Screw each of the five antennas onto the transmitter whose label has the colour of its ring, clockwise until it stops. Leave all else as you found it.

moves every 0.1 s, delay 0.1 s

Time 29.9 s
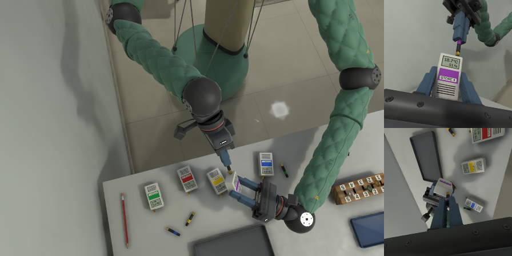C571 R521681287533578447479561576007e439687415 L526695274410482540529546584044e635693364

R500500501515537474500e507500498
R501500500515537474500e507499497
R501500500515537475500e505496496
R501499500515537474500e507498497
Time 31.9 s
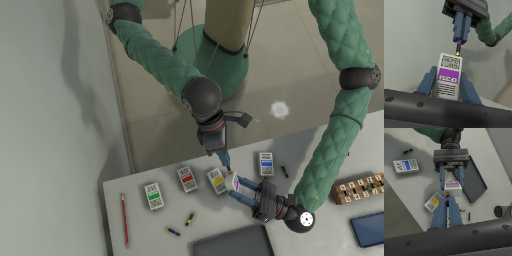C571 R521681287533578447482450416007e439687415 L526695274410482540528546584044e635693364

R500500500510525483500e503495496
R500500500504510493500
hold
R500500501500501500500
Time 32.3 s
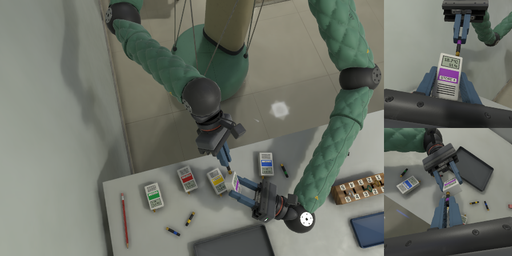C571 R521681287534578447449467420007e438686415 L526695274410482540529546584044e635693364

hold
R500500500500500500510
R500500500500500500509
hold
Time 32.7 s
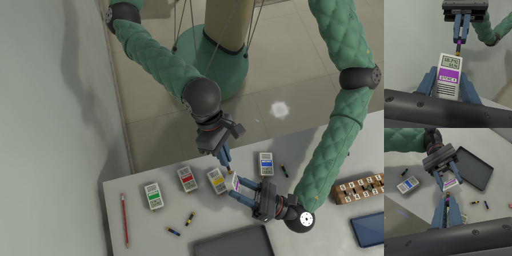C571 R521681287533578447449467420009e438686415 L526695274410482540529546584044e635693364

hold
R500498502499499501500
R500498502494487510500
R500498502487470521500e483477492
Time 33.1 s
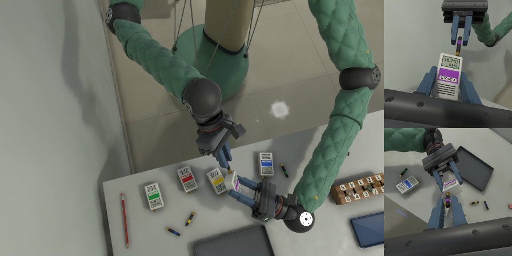C571 R521682287533578447452465419016e438686415 L526695275411481541529546584044e635693364

R500498501483461526500
R499498501483460527500
R500497502483460528500e483468491
R500497502483459528500
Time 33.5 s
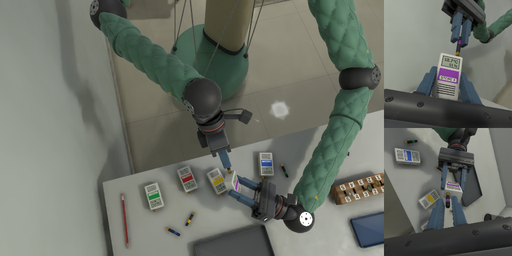C571 R521682287533578446518439423016e429676412 L526695275411481541529546584044e635693364

R499498502483459528500
R500498502483460528500e490470492
R499497501483459528500
R499497501483459528500
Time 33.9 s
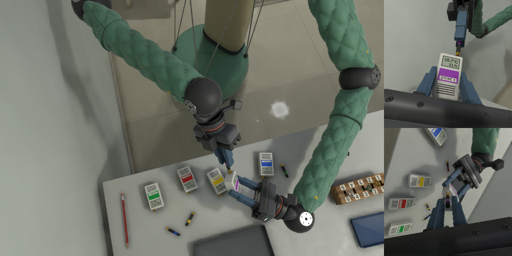C571 R521682287533577446579446471016e420663410 L526695275411481541529546584044e635693364

R500498502483460528500
R501498502483459529500e498470493
R500498502484460528500
R499497502484460527500
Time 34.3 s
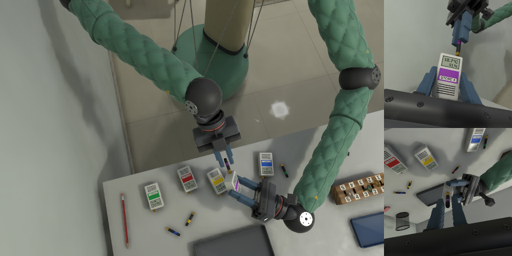C571 R521681287533578446593485535016e415650408 L526695275411481541529546584044e635693364

R499498502483459528500
R500498502483459528500e504477494
R500498502483459529500
R500497502483460528500
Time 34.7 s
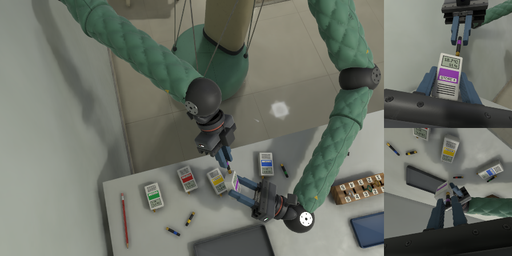C571 R521682287533578446552532579016e413638407 L526695275411481541529546584044e635693364

R500497502483459528500e506479495
R500498501483459528500
R500498501483459528500
R500498502483460528500
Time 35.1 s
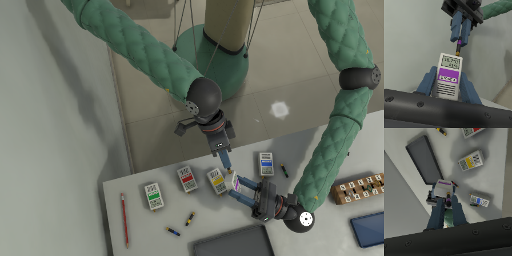C571 R521682287533578447480561577016e413627406 L526695275411481541529546584044e635694364

R499497502482459528500e508484495
R500499502483459528500 Le492502496
R500498502483459528500
R500497502482459528500
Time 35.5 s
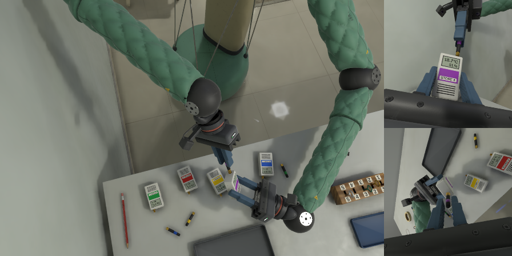C571 R521681287533578447421554529016e413618405 L526694275411481541529546584044e636694364

R500500503482459528500
R500497502483460528500
R500498502489474519500
R500498501495489508500
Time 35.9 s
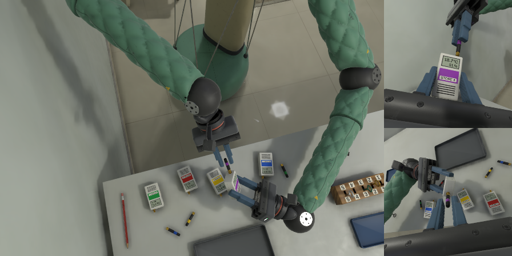C571 R521681287533578446407517467016e414613405 L526695275411481541529546584044e636693364

hold
R500497502500500500484
hold
hold
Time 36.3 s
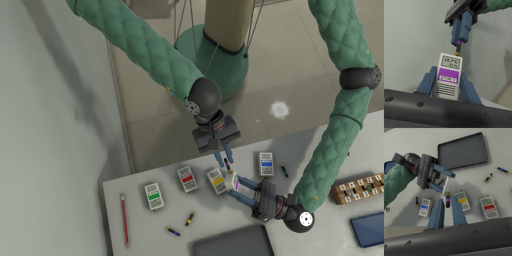C571 R521681287533578446408513463016e415612405 L526695275411481541529546584044e636693364

hold
R500498502500501499500e506506497
R500498502506514490500e506508497
R500498502513531478500
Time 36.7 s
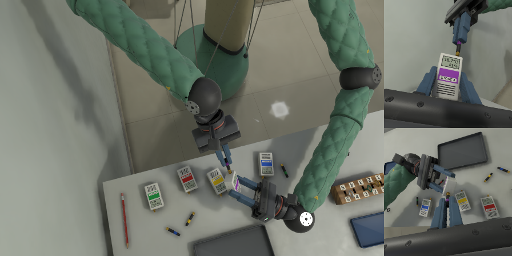C571 R521681287533578446407516466007e415611405 L526694275411481541529546584044e635693364

R500499502516539473500
R500498501517542471500
R500498501518542470500e505524497
R500499502518542470500
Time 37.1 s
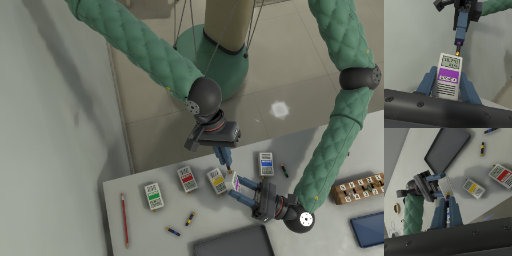C571 R521681287533578446420553528007e414617405 L526695275411481541529546584044e635693364

R500498502517542471500
R500498502517542471500
R500498501518542470500e507526498
R500499501518542470500
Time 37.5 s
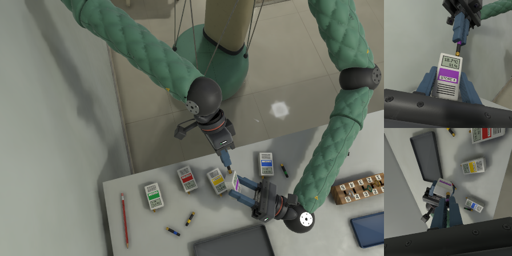C571 R521681287533578446481561577007e413625406 L526695275411481541529546584044e635693364

R500498501517542471500
R500499502517543470500e508530499
R500498501517541471500
R500498501517541471500
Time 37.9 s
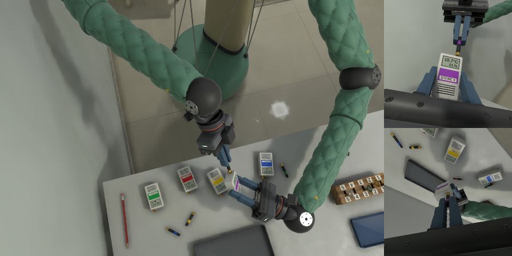C571 R521682287533578447555531578007e413635406 L526695275411481541529546584044e635693364

R500498501517542471500e511529500
R500498501517542471500
R500498501517542471500
R500498501517543470500
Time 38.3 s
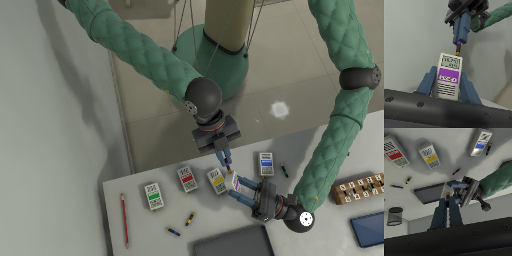C571 R521681287533578447593482530007e415646407 L526695275411481540529545584044e636693364

R500498501517542471500e516530502
R500498501517542471500
R501498501516542471500
R500499501517543470500e521532503
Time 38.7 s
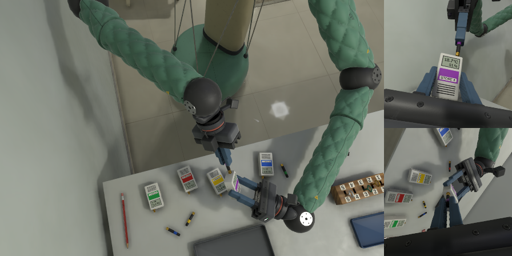C571 R521681287533578447575444464007e419659409 L526695275410481540529545584044e636693364

R500498501517542470500
R500498501517542471500
R500498501517542471500e528529503
R500498501517542470500
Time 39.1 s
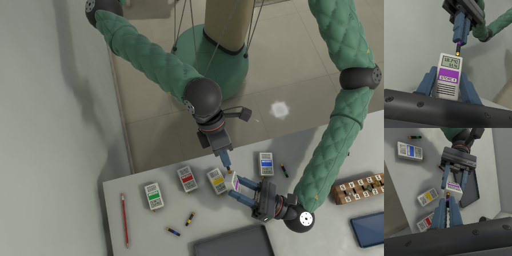C571 R521681287532578447509441420007e426673411 L526695275410482540529545584044e636693364

R500498501517542470500
R501498501517542471500e533525504
R500498501511527481500
R500498502504510492500
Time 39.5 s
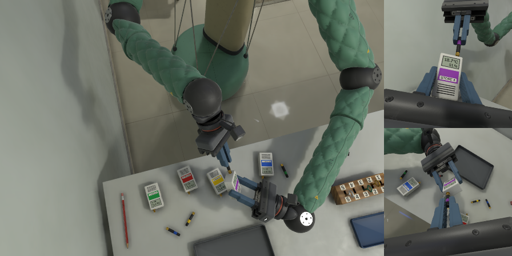C571 R521681287533578447441473424007e438686414 L526695275410482540529546584044e636693364

R500498502500502498500
R500498501
R500498501499500500510
R500498501499500500509
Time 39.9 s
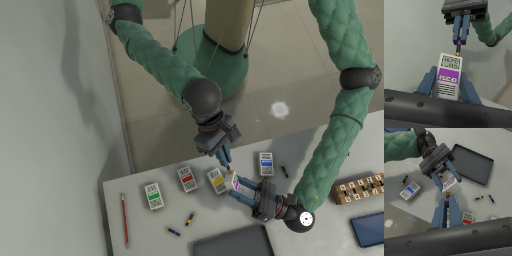C571 R521681287533578447437476426007e440687415 L526695275410482540529546584044e636693364

hold
hold
R500498502499499501500
R500498502494486510500
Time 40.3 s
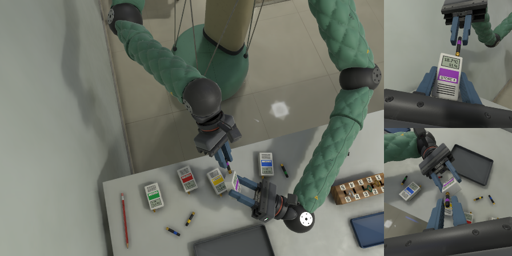C571 R521682287533578446437476426016e439687415 L526695275411481541529546584044e635693364

R500498502487469521500
R500498502484460527500e478470491
R500497501483459528500
R500497501482458529500
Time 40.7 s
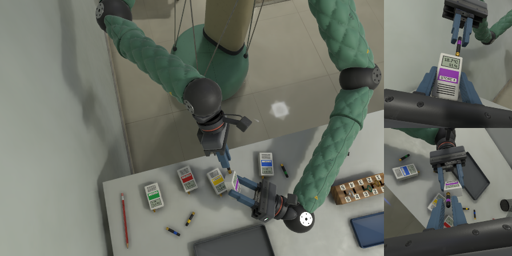C571 R521682287533578446486448416016e432680413 L526695275411481541529546584044e635693364

R500498502482457529500e483468491
R499498502483459528500
R500497502483459528500
R500497502483458529500e492469492
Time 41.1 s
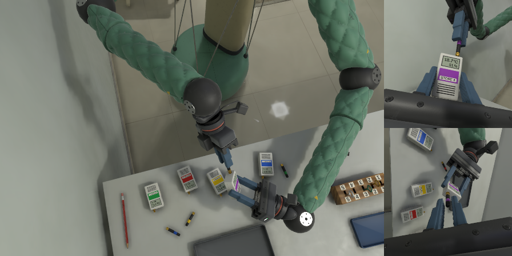C571 R521681287533577446566440454016e421664410 L526695275411481541529546584044e635693364

R500498502483458529500
R500498501482457529500
R500498502482458529500e498472493
R500498502483459529500
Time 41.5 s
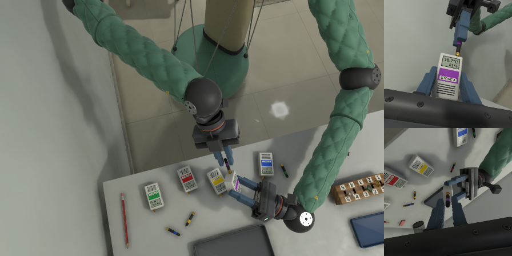C571 R521682287533577446594468511016e416654408 L526695275411481541529546584044e636693364

R500497502483458529500
R500498502482457529500e502476494
R499498501482458529500
R499498501482458529500
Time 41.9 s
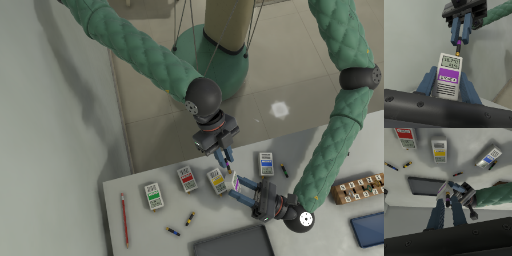C571 R521682287533577446565523573016e413638407 L526695275411481541529546584044e635693364

R500498502483458529500e505477495
R500498502483458529500
R500497502482458530500
R500497502482459529500e509483495
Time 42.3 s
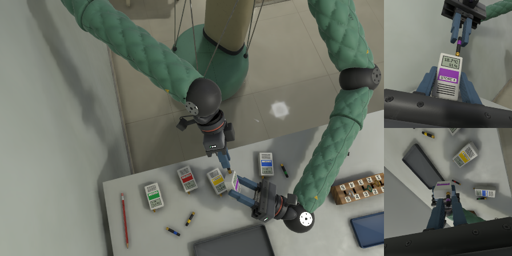C571 R521682287533578447504555583016e413630406 L526695275411481541529546584044e636694364

R500498502482458529500
R500498502482458529500
R500500502483458529500
R500497501482458529500
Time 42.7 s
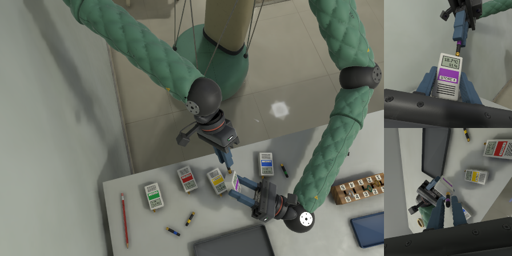C571 R521682287533578446435560546016e413621405 L526695275411481541529546584044e635692364

R500498502482458529500e511487495
R500498502482458529500
R500497502483460528500
R500497502488472519500
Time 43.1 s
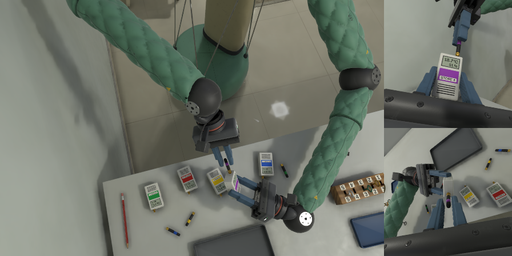C571 R521682287533578446406527481016e414613405 L526695275411481541529546584044e636694364

R500498502495488508500
hold
R500498502500500500484
hold
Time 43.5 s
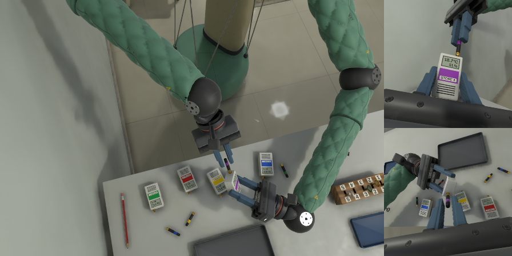C571 R521681287533578446408513463016e415611405 L526695275411481541529546584044e636694364

hold
hold
R500498502501502499500e508504496
R500498501506515490500e507510496
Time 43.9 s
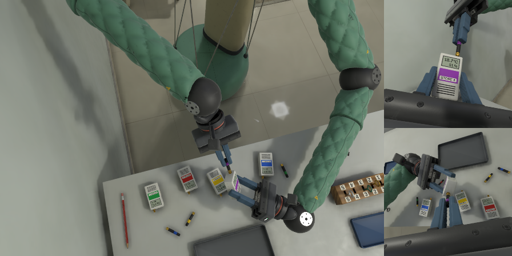C571 R521681287533578446408514463007e415611405 L526695275411481541529546584044e636694364

R500498501513531479500
R499500502516540472500e504521497
R499499502517541471500 Le493504496
R500498502517541471500
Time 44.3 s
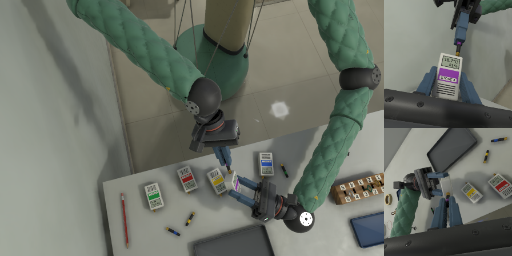C571 R521682287533577446412546512007e414614405 L526695275411481541529546584044e636694364

R501497501518542471500
R500500502518542471500
R500498501518542471500
R500498501517541471500
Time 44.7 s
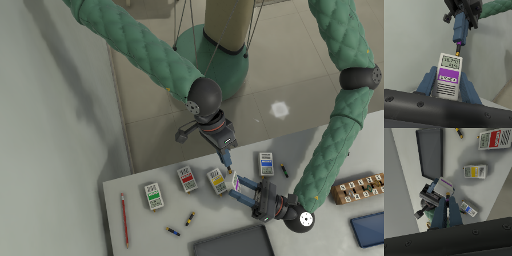C571 R521682287533578446463563569007e413622405 L526695275411481541529546584044e636693364

R500498501517542470500e506528499
R500498502517542470500
R500498502517542471500
R500499501517542471500e509527499
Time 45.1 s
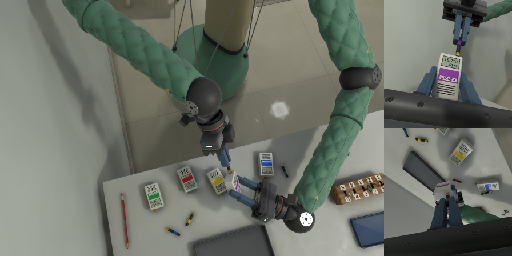C571 R521681287533578446539541583007e413632406 L526694275411481541529546584044e636693364

R500498501517541471500
R500498501517541471500
R500498501517542471500
R500498501517541471500e513530501
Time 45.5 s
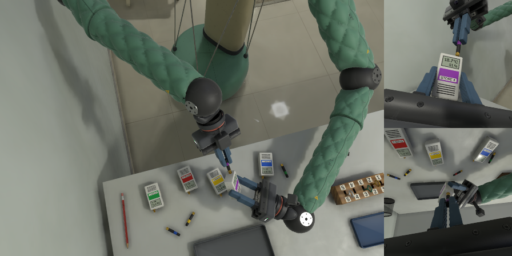C571 R521682287532578447589493545007e414643407 L526695275411481541529546584044e636693364

R500498501516541471500
R500498501517542471500
R501498501517542471500e518531502
R501498501517542471500
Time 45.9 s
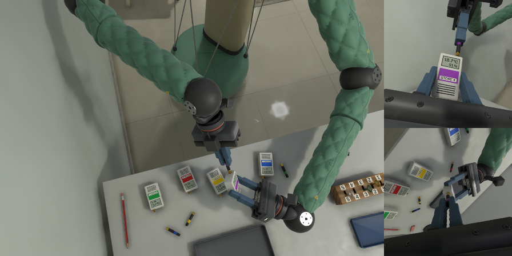C571 R521682287533578447584450479007e417656408 L526695275410481540529545584044e636693364

R500498501516541471500e520530502
R500498501517542470500
R500498501517542471500
R500498501517543471500e527529504
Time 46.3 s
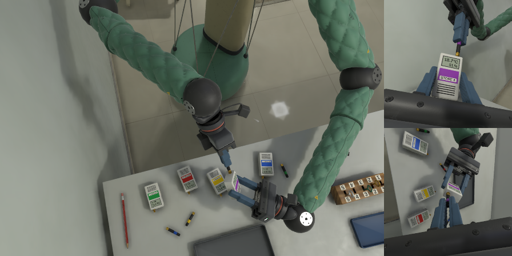C571 R521682287533578447518439422007e426672411 L526695275410481540529545584044e636693364

R500498501517542471500
R500498501517541470500
R500499502516540471500e531527504
R500498502511528480500
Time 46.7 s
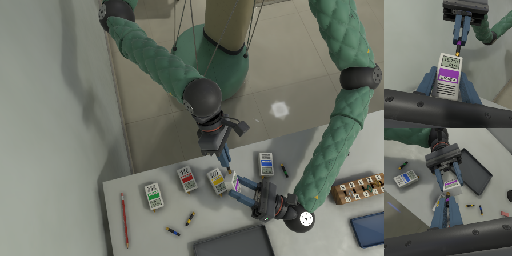C571 R521682287533578447453465419007e434682413 L526695275410482540529546584044e636693364

R500498501504511493500
hold
hold
R500498501499500500510
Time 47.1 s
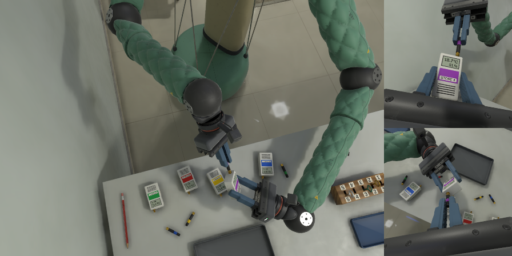C571 R521682287533578447436477427007e439686414 L526695275410482540529546584044e636693364

R500498501499500500509
hold
hold
R501498502500499500500
R501498502494486509500
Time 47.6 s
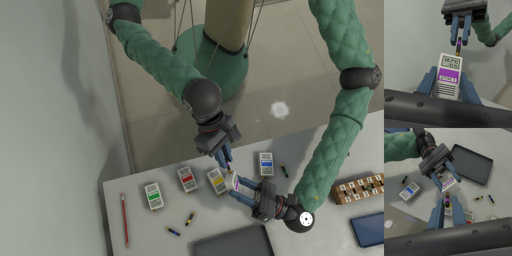C571 R521682287533578446436476427016e438686415 L526695275411481541529546584044e636693364

R500498502487470521500
R499497502483461527500e477470491
R499497502483460528500
R499498501483460528500
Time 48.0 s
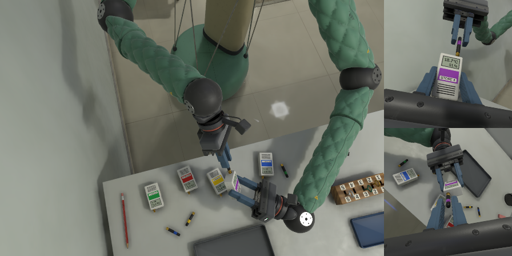C571 R521682287533578446476452416016e431679413 L526695275411481541529546584044e635693364

R500498501484459528500e487469491
R500498502484459528500
R500497502483460527500e490470492
R500497502483460527500
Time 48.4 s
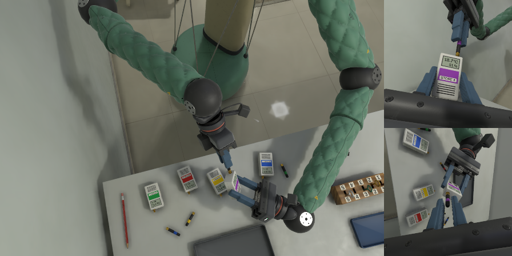C571 R521682287533578446548438438016e422666410 L526695275411481541529546584044e636693364

R499497501483459528500
R500498502483459528500e497471492
R500498502483459528500
R500498502483459528500
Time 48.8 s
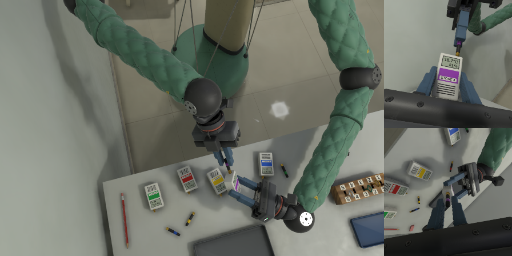C571 R521682287533578446591459497016e416653408 L526695275411481541529546584044e636693364

R500498502483460528500
R500497501483460528500e503476494
R500498501483460528500
R499498502483459528500
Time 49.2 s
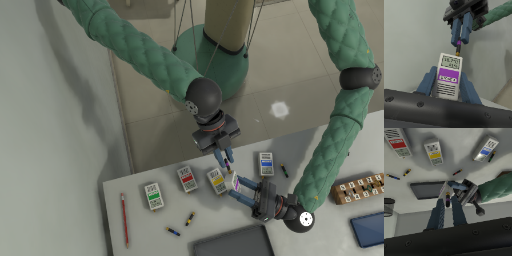C571 R521682287533577446582505558016e414641407 L526695275411481541529546584044e636693364

R499498502483459528500e505480495
R500497502483460528500
R500498502483460529500
R500499502483459529500e507482496
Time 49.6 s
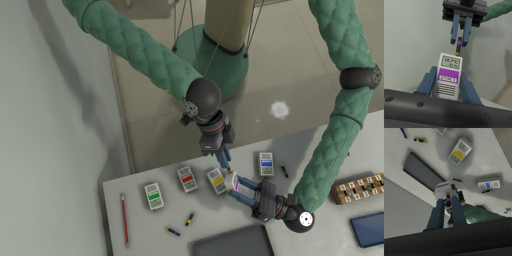C571 R521681287533577446524548584016e413631406 L526695275411481541529546584044e636693364

R500498502483459528500
R500497502483460527500
R500497502483460528500e509486495
R500498502483460528500
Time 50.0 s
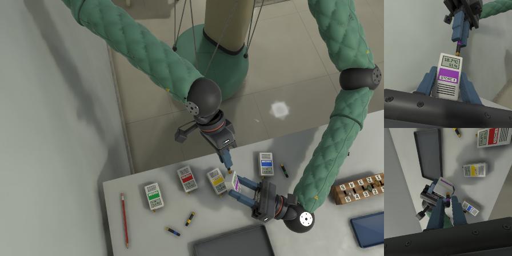C571 R521682287533578446452563561016e413622405 L526695275411481541529546584044e636693364

R500498502483460528500
R500499502483459528500e510490496
R500498501484461527500
R500498501488473519500
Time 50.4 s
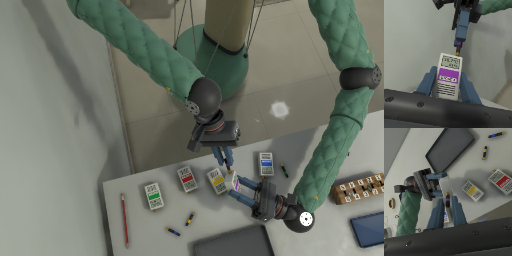C571 R521682287533578446409541502016e414614405 L526695275411481541529546584044e636693364

R500498502495489507500
hold
R500498502500500500484
hold
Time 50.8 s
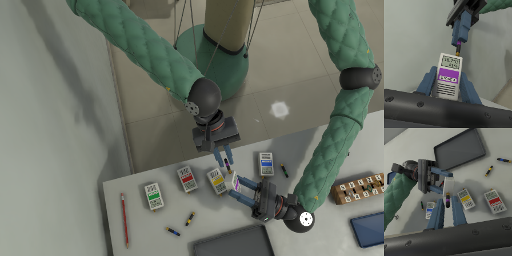C571 R521682287533578446406524476016e415612405 L526695275411481541529546584044e636693364

hold
hold
R500498502500502499500
R500498502506514490500
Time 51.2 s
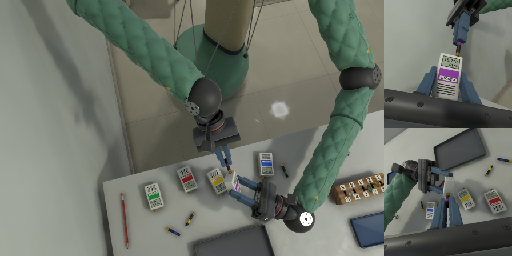C571 R521682287533578446406524476007e415611405 L526695275411481541529546584044e636693364

R500498502513529479500e505516497
R500499501516538473500
R500498502517541472500
R500498502517540472500
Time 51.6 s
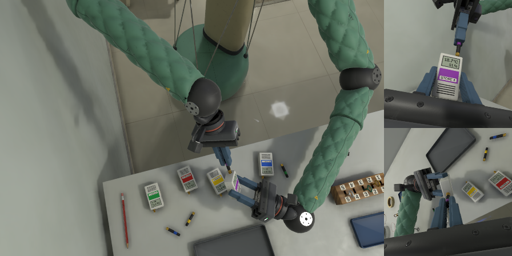C571 R521682287533578446414548516007e414615405 L526695275411481541529546584044e636694364

R500498502517540472500
R500498502517541472500e504524499
R500498501517541471500
R500498501517541471500
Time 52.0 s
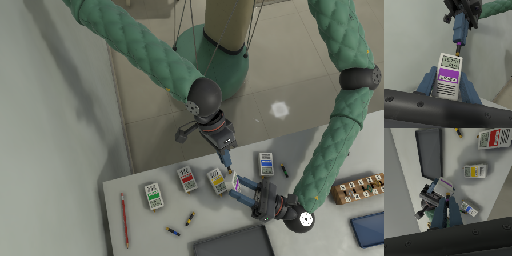C571 R521682287532578446466563570007e413623405 L526694275411481541529546584044e636694364

R500498501517541472500e507526499
R500498502517541471500
R500498502516541471500e507528500
R500499501516540472500
